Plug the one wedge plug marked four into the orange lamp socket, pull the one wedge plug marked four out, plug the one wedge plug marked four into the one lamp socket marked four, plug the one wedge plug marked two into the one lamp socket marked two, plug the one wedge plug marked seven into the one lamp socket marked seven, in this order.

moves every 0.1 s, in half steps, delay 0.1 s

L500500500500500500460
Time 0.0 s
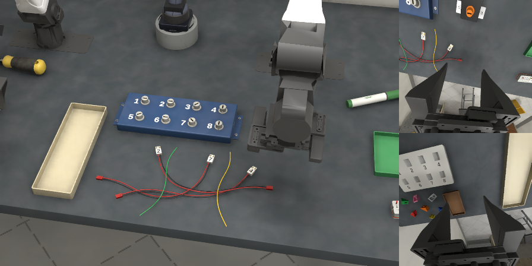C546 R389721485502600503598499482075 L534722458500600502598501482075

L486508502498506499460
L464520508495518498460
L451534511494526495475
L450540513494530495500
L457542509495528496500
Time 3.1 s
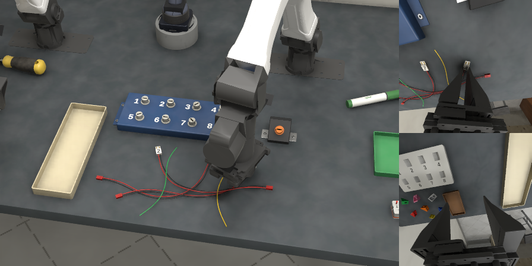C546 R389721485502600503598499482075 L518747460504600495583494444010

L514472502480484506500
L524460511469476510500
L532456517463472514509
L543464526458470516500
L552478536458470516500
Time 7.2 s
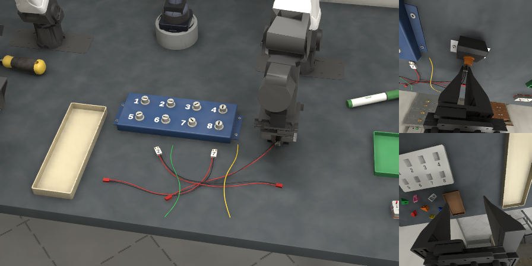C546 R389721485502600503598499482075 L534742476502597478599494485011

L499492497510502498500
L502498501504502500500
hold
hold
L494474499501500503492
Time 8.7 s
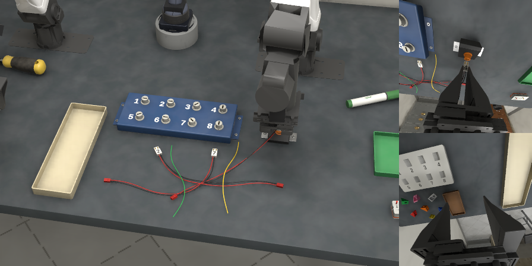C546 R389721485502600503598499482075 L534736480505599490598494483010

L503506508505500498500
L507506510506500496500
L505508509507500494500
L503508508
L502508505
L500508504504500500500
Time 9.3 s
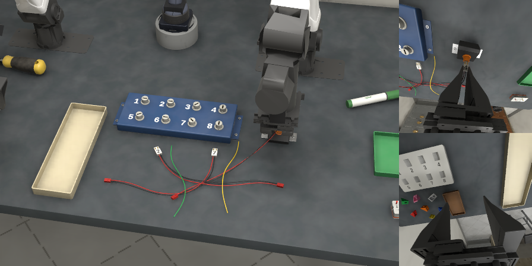C546 R389721485502600503598499482075 L534736481506599492598492483010

L500510504
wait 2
L511514538518500495500
L522518569530500492500
L526522588537500490500
L532522609545502487500
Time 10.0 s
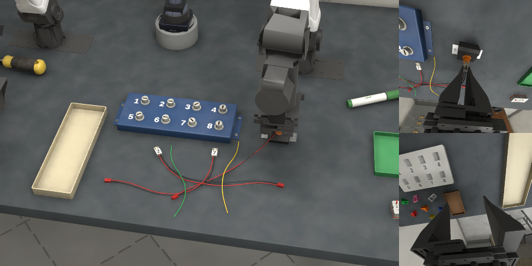C546 R389721485502600503598499482075 L534737481506600494598493483010

L539524627554502483500
L546522646564500480500
L552518663573500478500
R500500500 L500500500500500500500
hold
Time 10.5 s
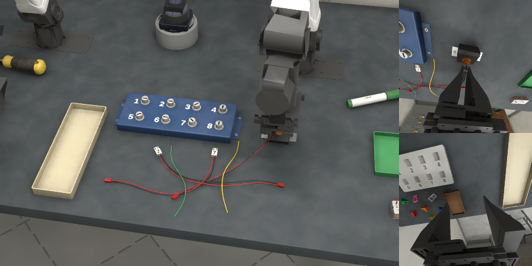C546 R389721485502600503598499482075 L534738482506600493598493483010

hold
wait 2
L501502507504500500512
hold
hold
L500500504510500498500
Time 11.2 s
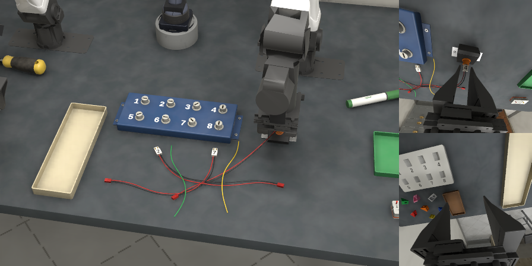C546 R389721485502600503598499482075 L534738482506600492598493483022

L502498501519500497500
L501498498523500497500
L499500497521500498500
L500502500516500498500
L500504500512500499500
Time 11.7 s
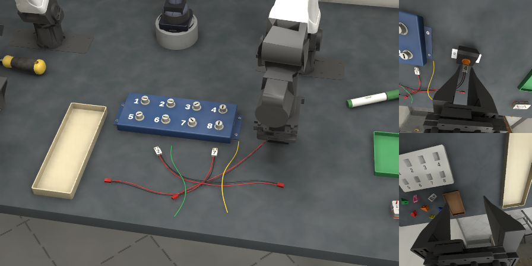C546 R389721485502600503598499482075 L535738483508600506598493483022

hold
hold
hold
L501500503504500500500
L499500506504502500493
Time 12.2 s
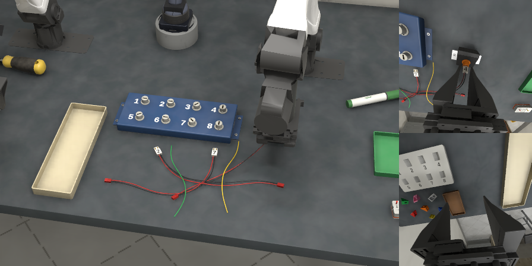C546 R389721485502600503598499482075 L535738483509599510598493482022

L500500504
L501500503502500501494
hold
L499500502502500501496
hold
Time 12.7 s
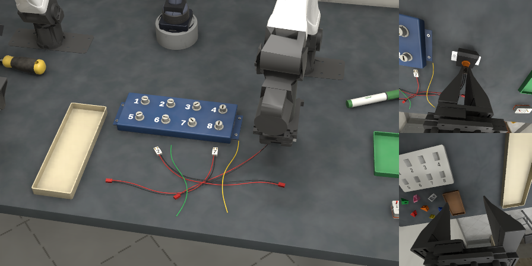C546 R389721485502600503598499482075 L535738483509599510598493482010

L498500499
L495496487495502502500
L492490468487500505500
L488486453479500508500
L482480437472500509500
L476472417462500511500
L472462396451500515500
L467456382446500517500
L465452377442500518500
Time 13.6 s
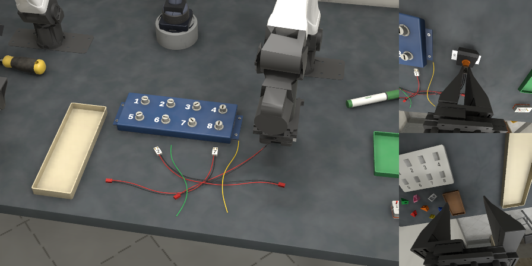C546 R389721485502600503598499482075 L534736481508600506598493483010

L470462390450500515500
L488480453480500506500
L503496503505500498500
L511500525518500495500
L513504534525500494500
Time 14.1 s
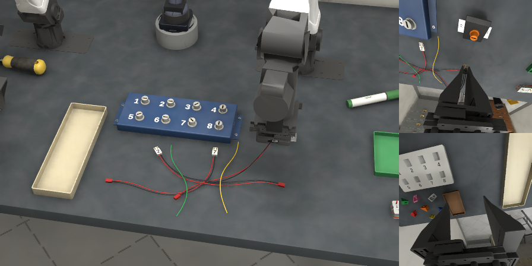C546 R389721485502600503598499482075 L532732471504600492599495484010

L511508538525500494500
L511508538525500494500
L510502535524500495500
L506500525517500497500
hold
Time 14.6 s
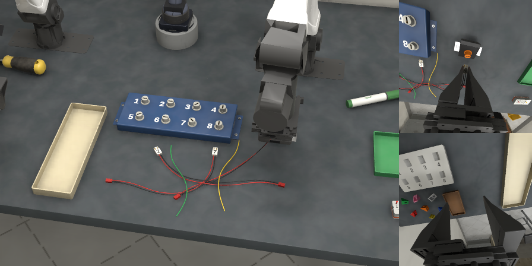C546 R389721485502600503598499482075 L534733480508599511598494482010

hold
L501500498
L500500500502504501500
L496492505499516506500
L489482510496530514500
L484472517492546518500
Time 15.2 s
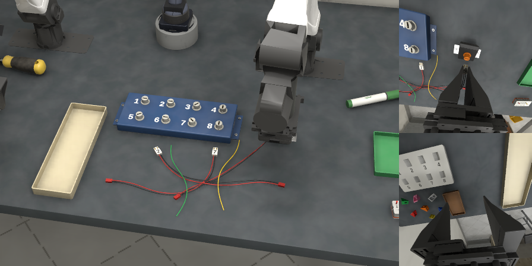C546 R389721485502600503598499482075 L534733480507599510597496477010

L477468522489558524500
L469472525487562525500
L462480531487564525500
L452490540487564525500
L442496546487564525500
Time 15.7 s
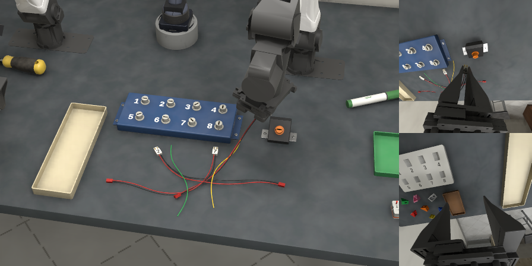C546 R389721485502600503598499482075 L527727486492600501576507436010

L436502550486564527500
L434506549486564527500
L440512545486564527500
L448518538487564525500
L459526532487564525500
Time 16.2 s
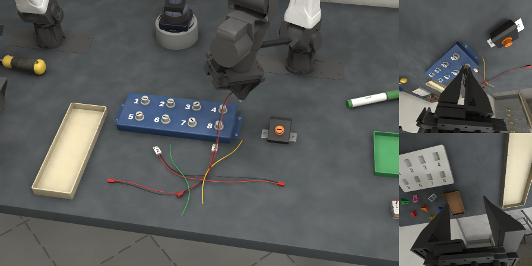C546 R389721485502600503598499482075 L512728496472596499533509406010

L466530526488564523500
L481528518488554521500
L490522508492542518500
L496516505494530513500
L499512502496520509500
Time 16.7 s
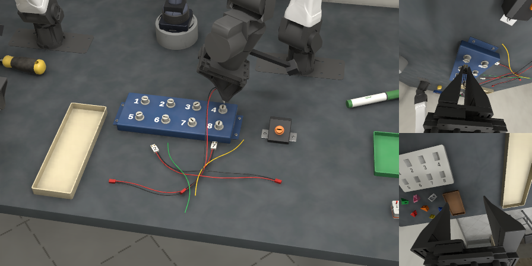C546 R389721485502600503598499482075 L507734499459591506490502400010

L499508502
hold
hold
hold
hold
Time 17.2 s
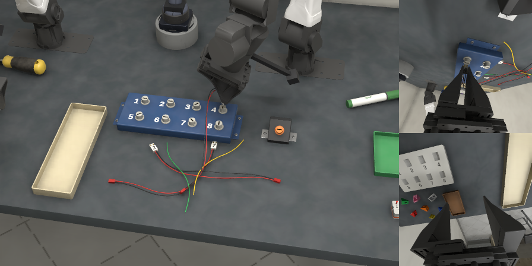C546 R389721485502600503598499482075 L507736499457590507485501401010

L497504501502502501500
L497508501
L497512501504502500500
L497512501504502500500
L500512504505502498500
